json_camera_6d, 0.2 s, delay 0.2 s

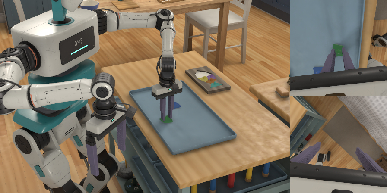R -113 192 1247, 1 86 52, -54 44 -72, 128. L 96 88 1796, 1 86 52, -88 26 -40, 24. Base. Camera 1032, -1 -86 -52
{"right": {"position": [-0.113, 0.192, 1.247], "rotation": [0.844, 0.269, -0.464, -0.536, 0.441, -0.720], "gripper": 0.128}, "left": {"position": [0.096, 0.088, 1.796], "rotation": [0.478, 0.451, -0.754, -0.878, 0.256, -0.403], "gripper": 0.024}, "base": [0.000, 0.000, 0.000]}

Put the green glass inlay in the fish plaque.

{"right": {"position": [-0.113, 0.192, 1.247], "rotation": [0.844, 0.269, -0.464, -0.536, 0.442, -0.720], "gripper": 0.128}, "left": {"position": [0.096, 0.089, 1.797], "rotation": [0.478, 0.449, -0.755, -0.878, 0.257, -0.403], "gripper": 0.000}, "base": [0.000, 0.000, 0.000]}
